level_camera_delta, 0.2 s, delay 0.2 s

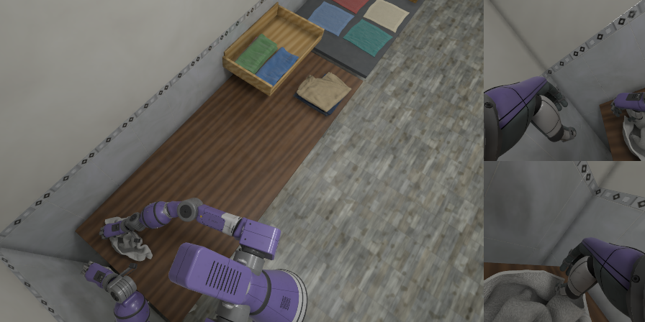R -634 1505 249, -42 90 -7, -89 -43 -16, 25, tips 15 27 124, 21 67 125, 4 66 125, -12 67 121. L -557 1270 81, -38 91 15, 85 41 -33, 44, tips 15 -17 124, 21 -76 125, 4 -76 125, -12 -77 122. Base. Camera 1583, 2 91 41, 100 -2 0

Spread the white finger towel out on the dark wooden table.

R502502500501500498489t500504500i500493500m500492500r500492500 L500500500500500500501t500501500m500499500r500500500 B500500500
